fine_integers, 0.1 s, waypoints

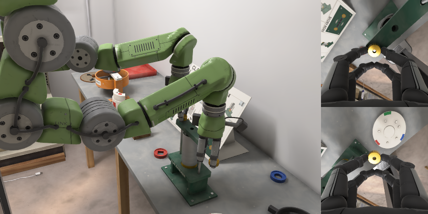R 476 -222 232, 0 0 -100, -69 -72 0, 23, tips 19 -19 146, 18 20 146, -18 6 141, -18 -6 142. L 514 13 247, 0 -1 -100, -75 -67 1, 24, tips 19 20 146, 18 -21 146, -18 -6 141, -18 6 142. Base. Camera 23 -776 756, 42 78 -46, 89 -46 2
47611,-22198,23151,29124,-11751,4,2310,1876,-1945,14586,1842,1965,14632,-1842,556,14126,-1842,-585,14155,51398,1300,24740,28597,-12799,26,2438,1881,1965,14632,1842,-2073,14622,-1842,-643,14143,-1842,620,14154,0,0,0

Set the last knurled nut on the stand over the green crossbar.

47595,-22178,23148,29118,-11781,1,826,1868,-280,13919,1842,-382,13547,-1842,-400,13674,-1842,311,13755,51462,1601,24544,27282,-15407,-4,2568,1888,2020,14604,1842,-2101,14607,-1842,-796,14143,-1842,773,14155,39,19,1
